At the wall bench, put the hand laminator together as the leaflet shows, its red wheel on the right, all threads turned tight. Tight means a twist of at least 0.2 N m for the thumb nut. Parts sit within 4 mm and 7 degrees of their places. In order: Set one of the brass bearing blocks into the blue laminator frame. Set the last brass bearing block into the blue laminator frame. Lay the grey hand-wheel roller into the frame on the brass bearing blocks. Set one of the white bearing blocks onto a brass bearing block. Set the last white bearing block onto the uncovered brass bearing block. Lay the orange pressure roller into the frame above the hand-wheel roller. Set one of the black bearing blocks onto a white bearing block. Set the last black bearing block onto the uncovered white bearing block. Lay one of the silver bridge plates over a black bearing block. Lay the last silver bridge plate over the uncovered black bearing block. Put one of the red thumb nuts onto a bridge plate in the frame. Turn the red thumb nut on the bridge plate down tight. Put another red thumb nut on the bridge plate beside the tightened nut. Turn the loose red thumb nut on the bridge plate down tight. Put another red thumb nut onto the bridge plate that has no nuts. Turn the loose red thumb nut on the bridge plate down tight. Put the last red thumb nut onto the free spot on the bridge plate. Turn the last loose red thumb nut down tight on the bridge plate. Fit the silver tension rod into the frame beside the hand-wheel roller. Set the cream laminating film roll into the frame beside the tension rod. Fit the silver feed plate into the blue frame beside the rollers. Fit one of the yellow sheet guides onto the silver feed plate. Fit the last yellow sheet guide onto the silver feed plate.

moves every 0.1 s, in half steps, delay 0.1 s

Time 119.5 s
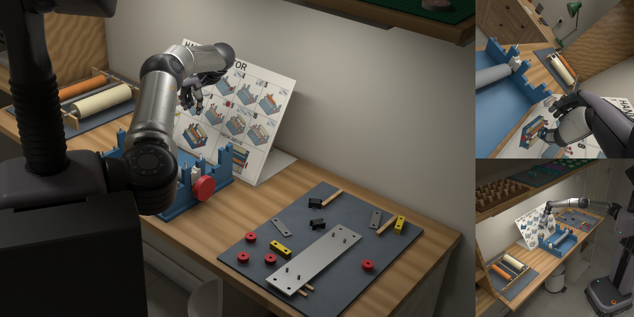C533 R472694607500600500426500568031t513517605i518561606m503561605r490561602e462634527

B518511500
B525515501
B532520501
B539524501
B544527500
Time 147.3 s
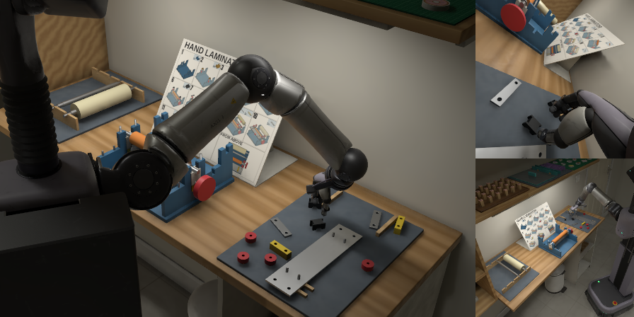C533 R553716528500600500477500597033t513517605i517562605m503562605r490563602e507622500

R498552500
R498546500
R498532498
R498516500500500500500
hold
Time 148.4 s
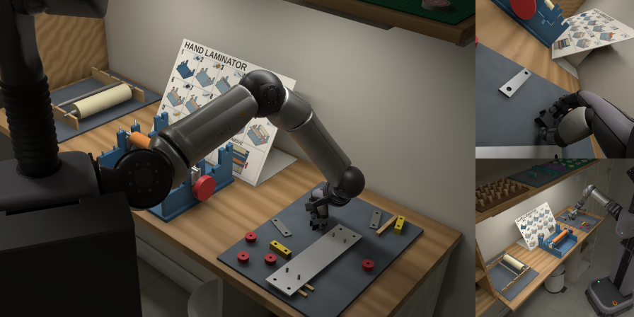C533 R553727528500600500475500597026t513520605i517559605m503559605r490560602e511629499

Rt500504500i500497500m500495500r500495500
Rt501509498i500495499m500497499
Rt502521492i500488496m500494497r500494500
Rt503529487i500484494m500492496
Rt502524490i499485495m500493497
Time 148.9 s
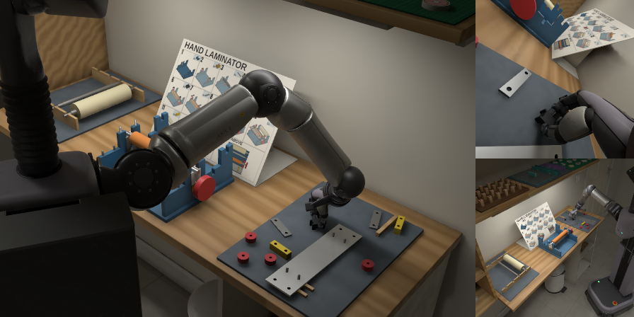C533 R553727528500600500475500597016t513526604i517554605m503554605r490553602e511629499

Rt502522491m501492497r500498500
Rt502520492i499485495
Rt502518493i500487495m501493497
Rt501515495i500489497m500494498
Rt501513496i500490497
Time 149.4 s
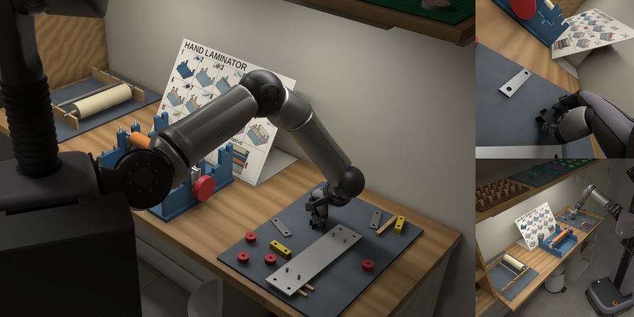C533 R553727528500600500475500597014t513527604i517554605m504554605r490549602e511629499

Rt501512496i500491497m500495498
R498496498t501510497i500492498m500496499
R498476498t500509497i500493498
R496452500
R487414507500498500500i500492497e463446509
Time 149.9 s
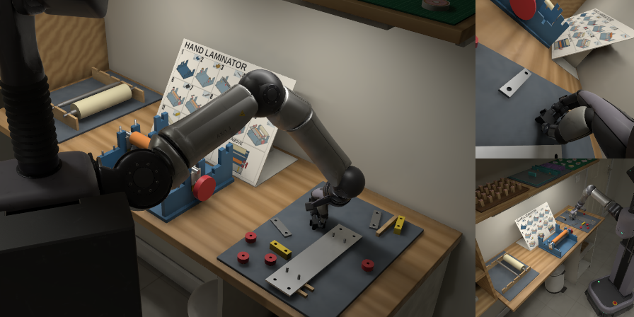C533 R553727528500600500475500597015t513526604i518554605m503554605r490549602e511629500

R471388514498496500500t501510497e445428512
R438390533496492498500t501512496
R406408549494488498500t502515495i499491497m500495498
R379434564494484498500t502516495i499490497
R365452573494482498500t502517495i499489497m500494498
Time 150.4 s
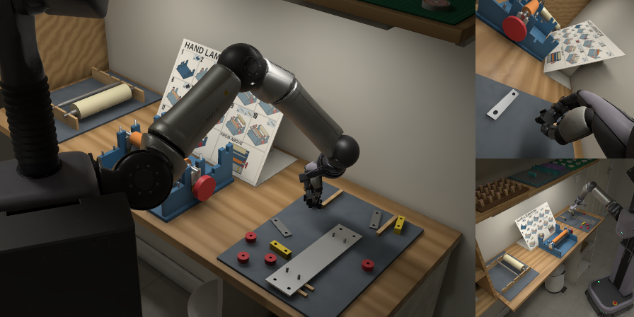C533 R546709532501600499472502596015t512526604i518553605m503554605r490549602e500616503

R359462575494482498500t502518494r500499500e400454524
R358466577492482499500t502517494e397462520
R357468575492480497500t502514496i500490497
R357468575492480497500t501512496i500491497m501495498
R357470575494480496500t501510497i500492497m501496498
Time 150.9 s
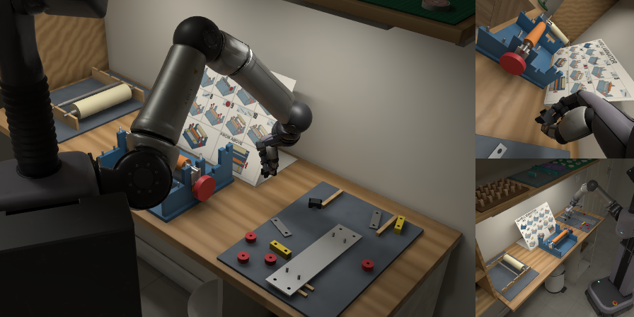C533 R520701547503600494461507592015t513526604i517553605m503554605r490548602e480606508

R357468575494480496500t501509498i499493498
R357470575494482496500t501508498m500497499
R357468575494482496500t501511497
R355468575494482496500i500493498
R355468575494480496500t501510497e414514501
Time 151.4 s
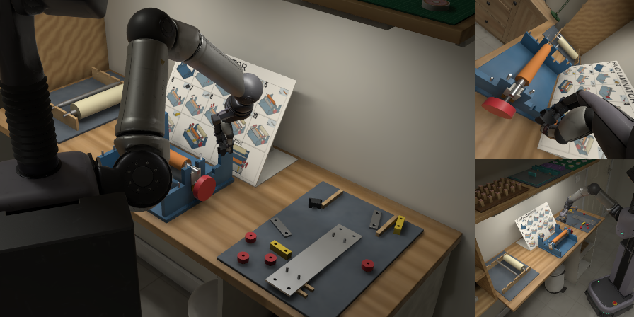C533 R493695562507599490450512585016t513525604i517553605m503553605r490548602e458604510

R355468575494480496500
R357468575494480496500t501509498i500494498
R357468575494482496500
R357468575494482496500
R355468573496482496500
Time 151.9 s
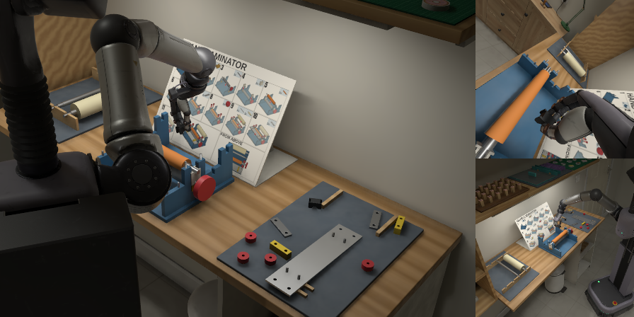C533 R466689577511598486439518577016t513525604i518553605m503554605r490548602e442609511

R355470573496480496500t500508497
R357476571496480496500t500508498i500495499m500498499
R367486569496482496500t500507498
R390512555496486496500t501510497i500494498m500497499
R419538540498490498500t501511497i499493498
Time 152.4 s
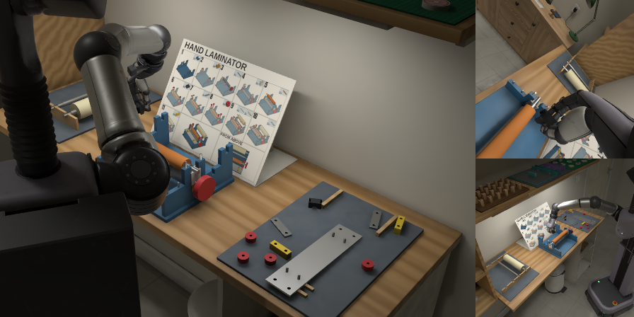C533 R439684592516597484431523568016t512525604i518553605m503554605r490548602e433619515

R452556522500494498500m500496499
R475558510t501511497i499492498
R490542503
hold
R498508498
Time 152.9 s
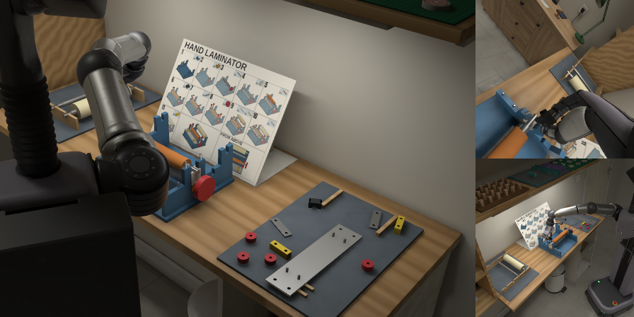C533 R428692598518597484428525565015t513525604i517553605m503554605r490548602e432629519

Rt501509498i500493498
Rt501508498i500494498m501497499
hold
Rt501507498i500495498m500498499
hold
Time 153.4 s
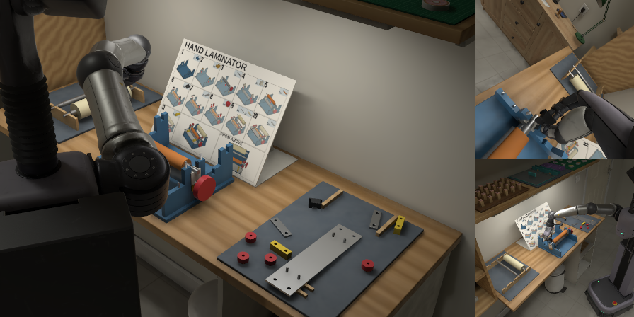C533 R428694598518597484428524565016t513525604i517553605m504553605r490548602e432630520

R500498496
Rt501510497i500494498m500497499
R500496496t501513497i500492498
R500496496t501514496m500496499
Ri500491498
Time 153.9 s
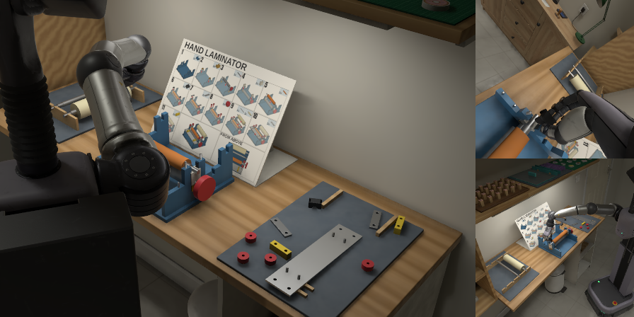C533 R428694598518597484428524565015t513525604i517553605m503554605r490548602e432630520

Rt501512496
Rt501510498i500492498
Rt500507498i500494498m501497499
Rr500509500
Rt501508498
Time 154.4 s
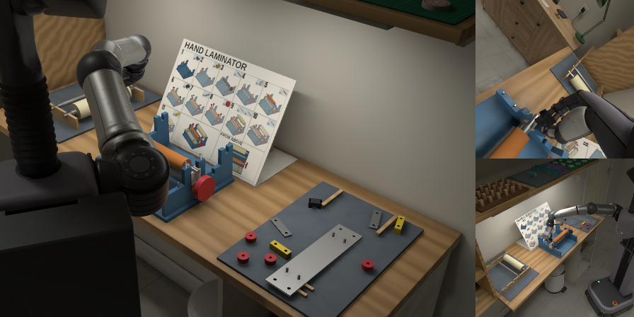C533 R428694598518597484428524565016t513525605i518553605m503553605r490548602e432630519

Rm500498499r500510500
Rr500511500
Rr500512500
hold
hold
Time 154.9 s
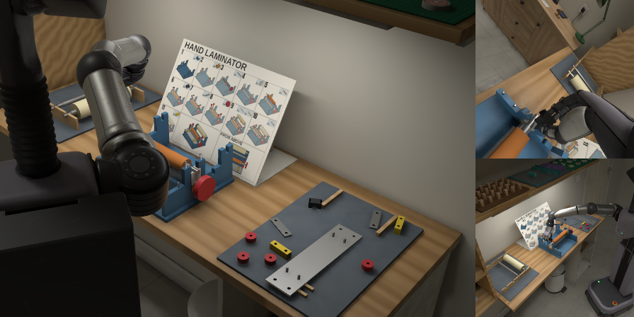C533 R428694598518597484428524565016t513525605i518552605m504554605r490565602e432630519

hold
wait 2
R500508496498502502500
R500520494498506504500
R500528494
R500528496500504504500
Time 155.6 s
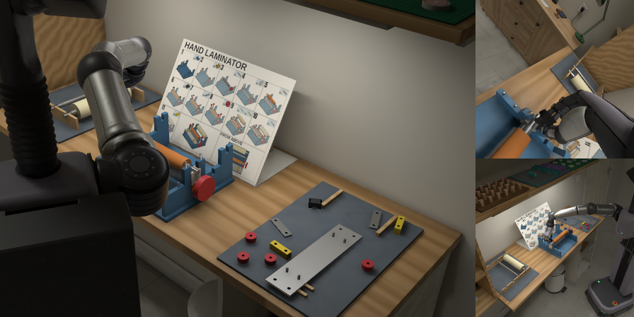C533 R428695597517597483429524566016t513525605i518552605m504554605r490568602e432630520

R498522498
R498516498
R498512496
R500508496
R502506496
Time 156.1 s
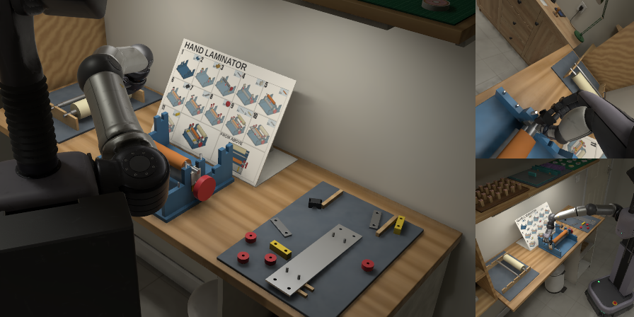C533 R428700597515597483429523567016t513525605i518552605m504554605r490568602e432632520

R504502494500500500500
R506502494498500504500
R508500493499500512500
R508500495500500520500e531488512
R508500495498502528500
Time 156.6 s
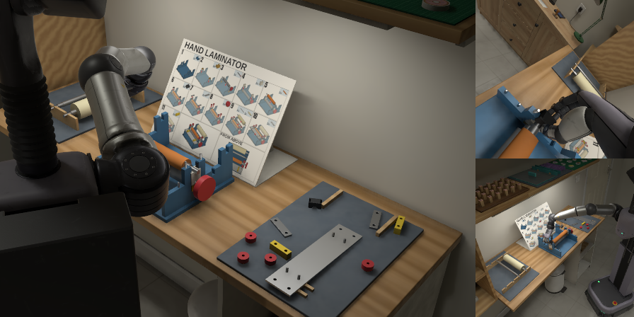C533 R429701597512598482428521566016t513525605i518553605m504554605r490568602e433632520

R506500496500502530500
R506498498502502526500
R504498500504502520500
R502498500505502512500
R500500498510502503500
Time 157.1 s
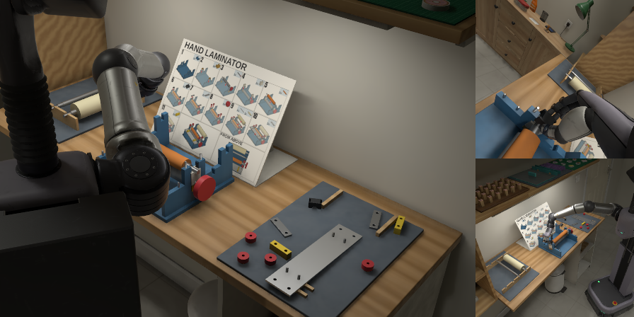C533 R430701597495598483427508567016t513525605i518553605m504554605r490568602e439630522

R498500494516500495500
R497502492519500490500
R495502490521500488500
R495506492515500491500
R496506494
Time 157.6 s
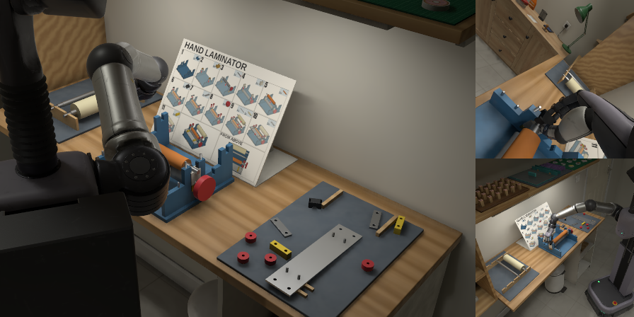C533 R430702596498600493427503568016t513525605i518553605m504554605r490568602e438626520

R498506496504500498500
hold
hold
R498498496
hold
hold
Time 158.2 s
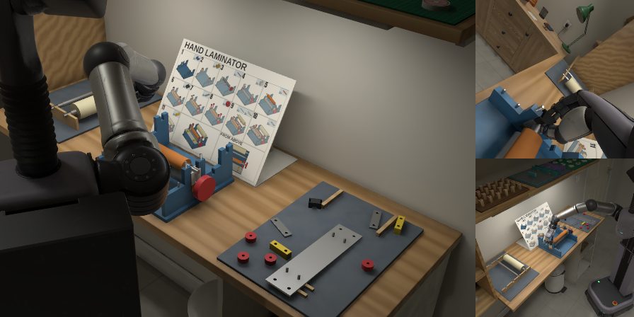C533 R429703596500600496427502568016t513525605i518553605m504554605r490568602e436625519

R500502496504500502500
R500508496504500506500
hold
hold
R500502498502500502500
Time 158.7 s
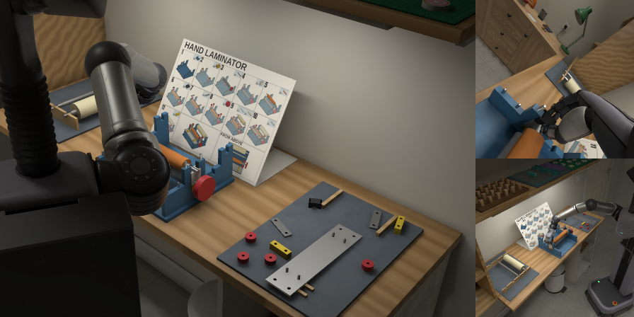C533 R429704596498600498427500568016t513525605i518553605m504554605r490568602e437625519

R498502498502500500500
hold
hold
Rt501506499i500496499
Rt500502500i500499500m500499500
Rt500499500i500501500m500501500r500501500
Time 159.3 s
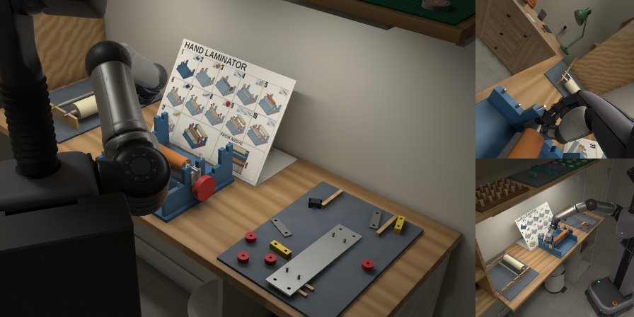C533 R429704596497600499427499568016t513525605i518553605m504554605r490568602e437624519

Rt500498500i500502500m500502500r500503500
Rt500496500i500503500m500504500r500504500
Rt500496500i500504500m500505500r500504500
Rt500495500r500501500
Rm500502500r500497500
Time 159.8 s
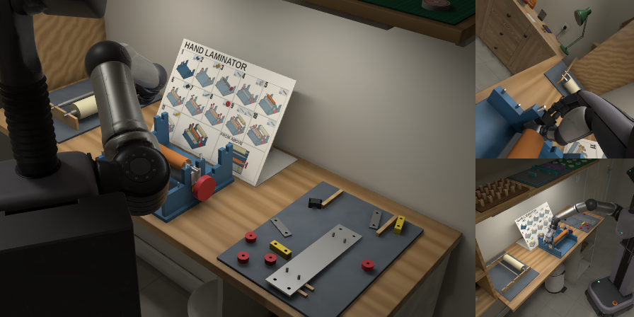C533 R429704596497600499427499568023t512522604i518557605m503558605r489572602e437624519

R500502498t501495500r500495500
Rr500493500
R500502500r500493500
Rt500496501r500493500
R498502498r500494500
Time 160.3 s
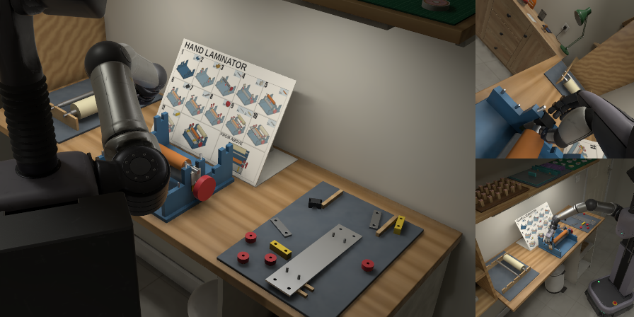C533 R429704596497600499427499568027t513519604i518558605m503559605r490564602e437625519

hold
R500502498
hold
hold
hold
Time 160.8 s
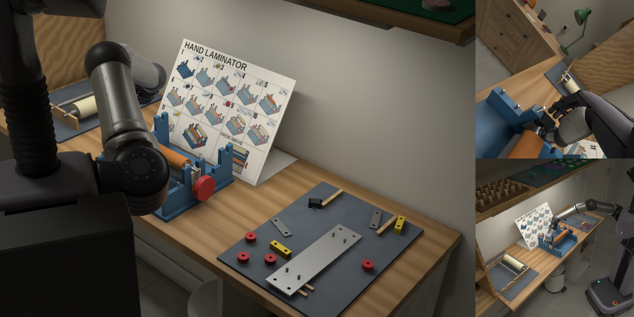C533 R429704597497600499427499568027t513519605i518558605m503559605r490560602e437625519

R500480498
R502452496
R513412493500502500500
R533388485500506500500t500501500i500501500
R570404470500514500500t500503500
R607440456500522500500
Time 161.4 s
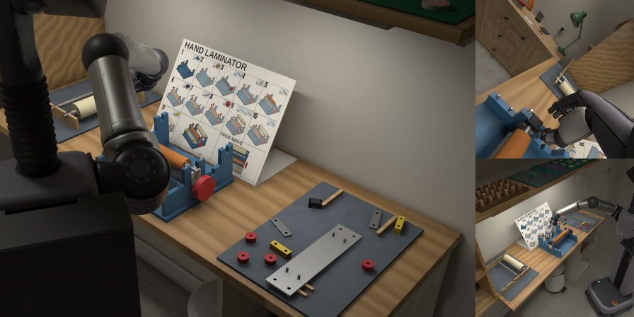C533 R432692596497600499428499570029t513517605i518558605m503559605r490560602e437620517

R636478445500528500500
R650502440500530498500e553452480
R654512438500530498500
R654518438500530498500
R652518438500530498500
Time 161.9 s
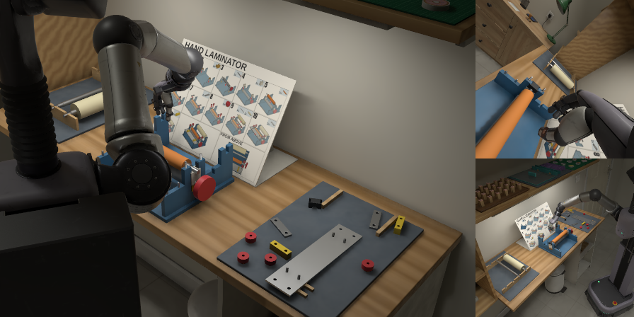C533 R458688586497600500442499581027t513519605i518559606m503559605r490560602e444609512

R654520438500532498500
R652520438500532498500
R652518438500532498500
R654518438500530498500
R654518438500530498500
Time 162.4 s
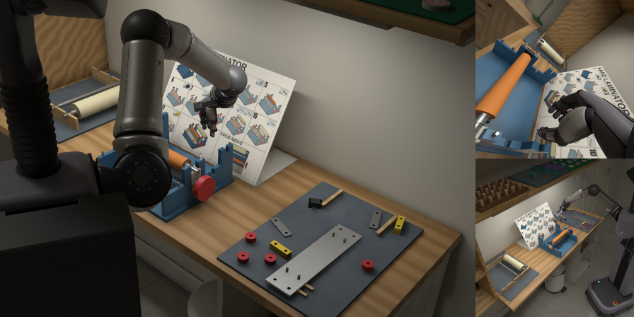C533 R488692574498600500460499592027t513519605i518559606m503559605r490560602e457605511

R654518438500530498500e586508499
R654520438500532498500e588514497
R652520440500532498500e588520497
R652520438500532498500e586526495
R652518440500530498500e586534495
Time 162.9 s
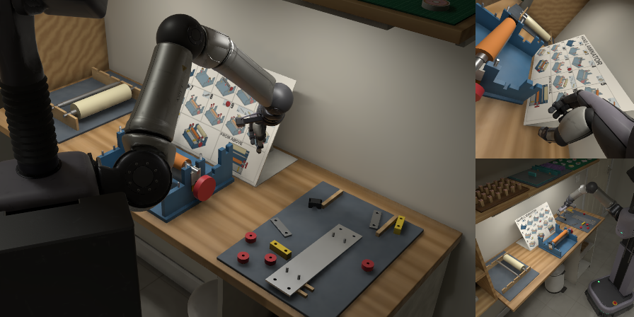C533 R518696562499600501480499598027t513519605i518559606m503559605r490560602e474607510

R652520438498530498500e588540493
R648526442498530498500
R634538445500528498500
R605554458500522498500
R574566468500514498500
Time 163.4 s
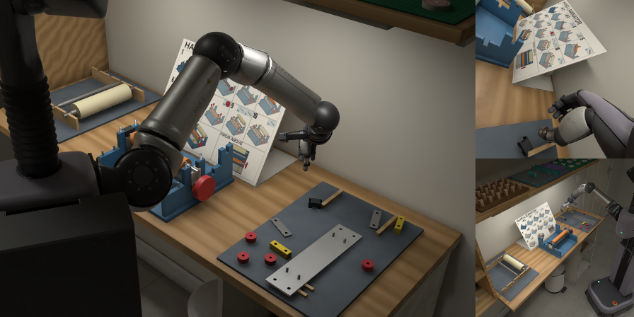C533 R547702551499600500500500600027t513519605i518559606m503559605r490560602e490615509

R541572483500508498500
R517566491
R506548496
hold
hold
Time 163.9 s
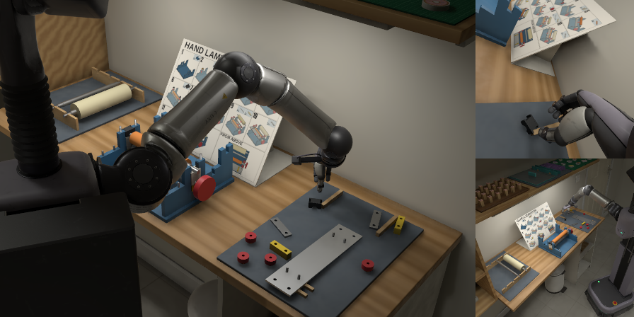C533 R554714548500600500505500600027t513519605i518559606m503559605r490560602e500624509

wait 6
R496498500
hold
hold
R496516502500502500500t500497500i499503500m500503500r500503500
R496532504
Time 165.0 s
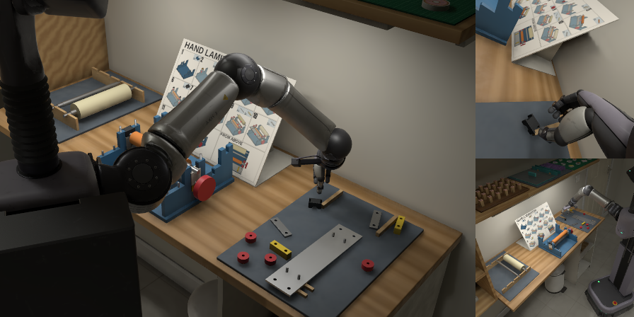C533 R554715548500600500505500600027t513519605i518559606m503559605r490560602e500625509

R496548504500504500500i500503500e520526496
R496554504
R496554500
R496546500
R498532498
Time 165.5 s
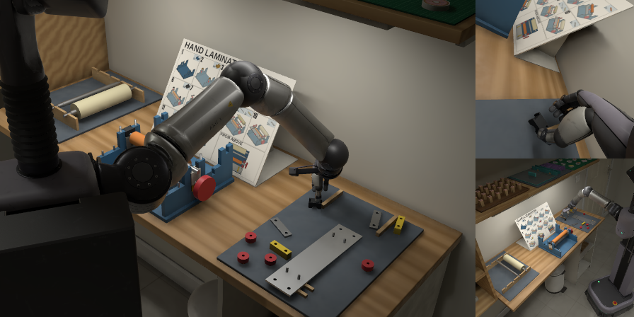C533 R554723549500600500506500600033t513517605i518562606m503562605r490562602e503629508

hold
hold
hold
hold
Rt500506500i500495500m500495500r500496500
Rt500507500i500494500r500495500
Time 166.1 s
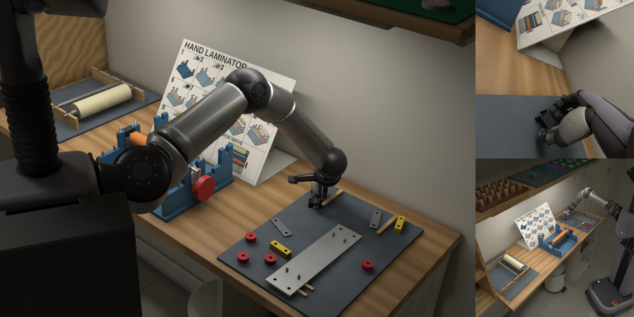C533 R554727549500600500506500600033t513517605i518562606m503562605r490562602e505632508

Rt500507500i500494500m500495500r500495500
Rt500506500i500494500m500494500r500495500
Rt500505498i500497499m500498499r500495500
Rt501516495i499490497m500495498
Rt503525490i499485495m500493497r500494500
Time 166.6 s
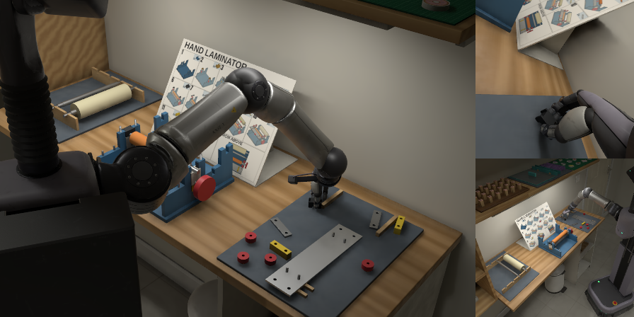C533 R554727549500600500507500600018t513525605i518555606m503555605r490555602e505632508

Rt503525490i499485495
Rt503525489i499484494m500493497r500495498
Rt502522491m500493498r500494498
Rt501520492i500486495m500494498r500495498
Rt501517493i501488496m501495498r500497499
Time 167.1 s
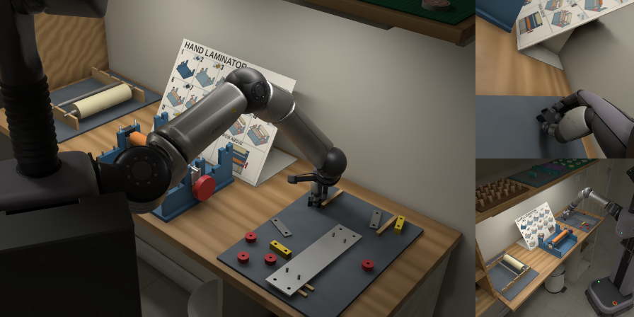C533 R553727549500600500506500600014t513528604i516554605m503554605r489552602e505632508

Rt500515495i501490497
R500494498t500512496i500492498m501497499r500498499
R500476498t500511497
R494452498500498498500t500510497m500497499
R466428501498490498500m500497499
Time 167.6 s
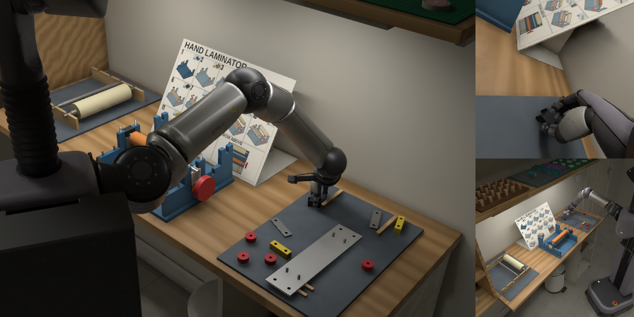C533 R553727549500600500506500600015t513527604i518554605m504554605r489551602e504632508

R428414506494478498500t500510497i499493498
R390416509490466499500e421420512
R366424510488456499500
R352432509486452499500i500493498
R348436510486450499500t501510497
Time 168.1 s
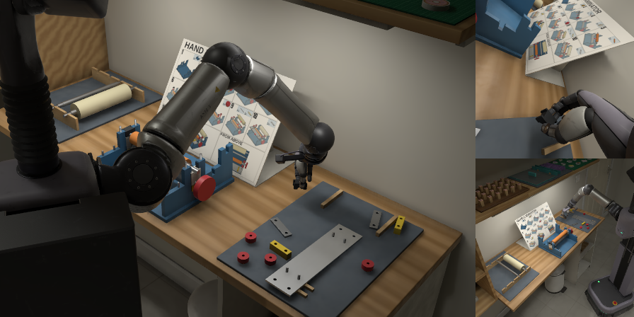C533 R540713550501600496492504600015t512526604i517554605m504554605r489549601e493619510

R344438510486450497500
R342440510486448497500e387446495
R342440510486448495500e385450489
R344440508488450495500
R344440508488450495500
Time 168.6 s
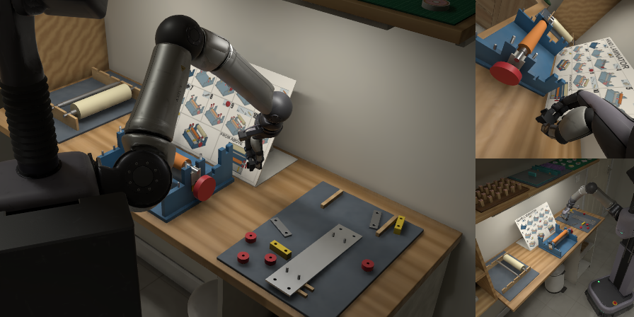C533 R511701553506599488459513590015t512526604i518554605m504554605r489549601e471607511

R344442508487450493500
R350450508489452493500
R364464507491456493500
R402496504494468494500
R442522501
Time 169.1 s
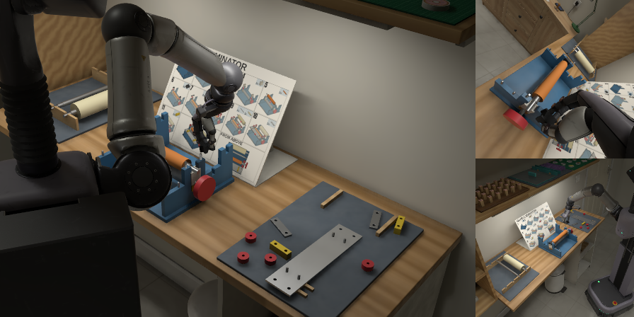C533 R482690555516598484434522571015t512526604i518554605m504554605r489549601e448601506

R474530500
Re506504506
hold
hold
hold
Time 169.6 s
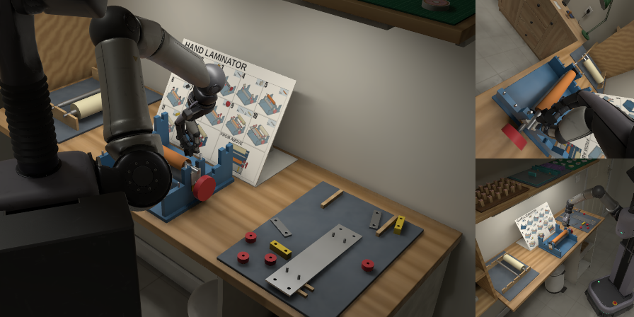C533 R475694555518597484428524565015t512526604i518554605m504554605r489549601e444602506

hold
Rt502510497r500507501
Rr501511501
Rr501511501
Rr500512500
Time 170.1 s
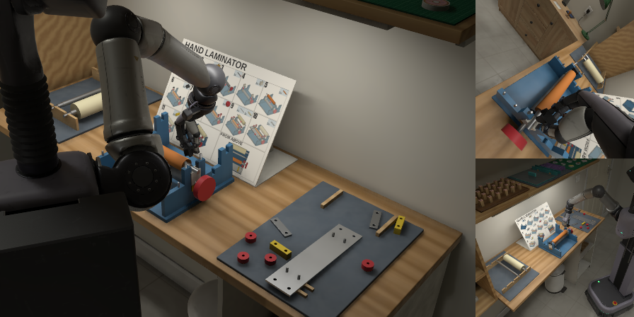C533 R475694555518597484428524565015t513526604i518554605m504554605r490557602e445602506

Rr500509500
hold
hold
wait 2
R500510496502496502500
R502520496504492504500
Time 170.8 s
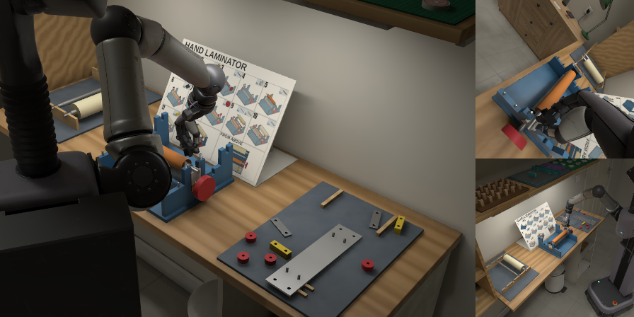C533 R475694555518597484428524565015t513526604i518554605m504554605r490568602e445602506

R502526496504492504500
R502526496
R500522498
R498518498
R498514498
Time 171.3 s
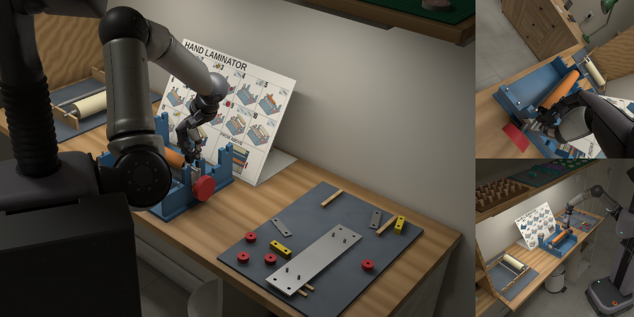C533 R475699555517598487425522563015t513526604i518554605m504554605r490568602e448603508

R498510498
R500506496
R502502494
R504500494498500506500
R506500494499500512500
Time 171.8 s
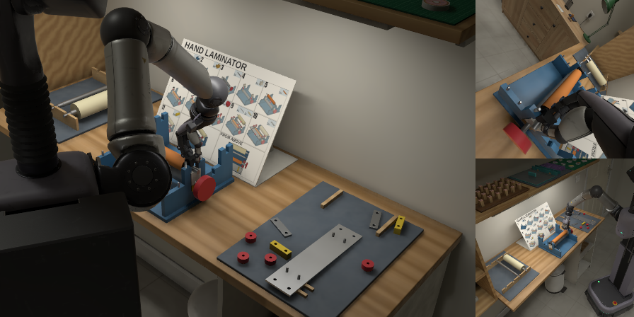C533 R476701555517598487425522563015t513526604i518554605m504554605r490568602e448604509

R508500495500500520500
R510500497498500526500
R508500497500502528500
R508500497502502526500
R506500498504502520500
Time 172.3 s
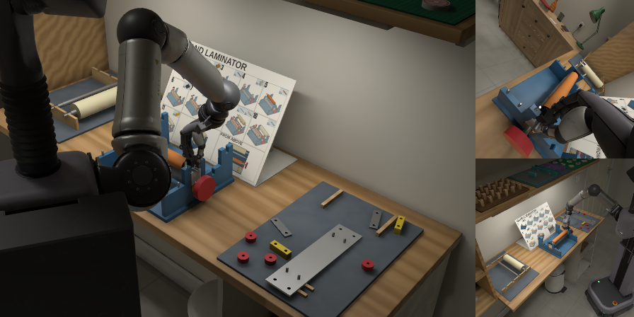C533 R476701554502599486423511563015t513527604i518554605m504554605r490568602e456605510

R504500500
R502500498508500503500
R498500496516500497500
R495502492521500490500
R495504492521500488500
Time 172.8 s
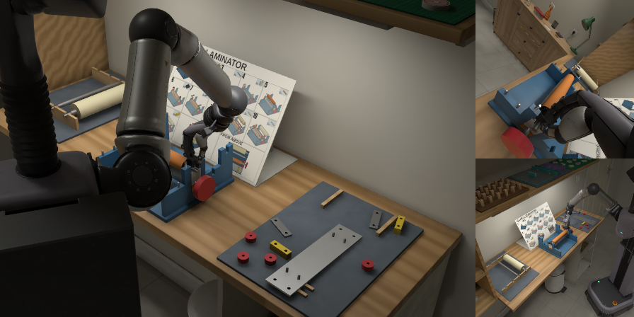C533 R477701555497600491423503564015t513526604i518554605m504554605r490568602e461605510

R495506492515500491500
R496508494510500495500
hold
hold
hold
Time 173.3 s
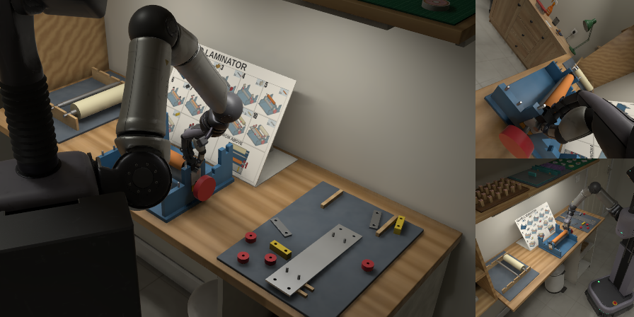C533 R476703554501600500423501564015t513526604i518554605m504554605r490568602e462602508

hold
R498504498502500502500
R500510498504500504500
R500510498504500506500
hold
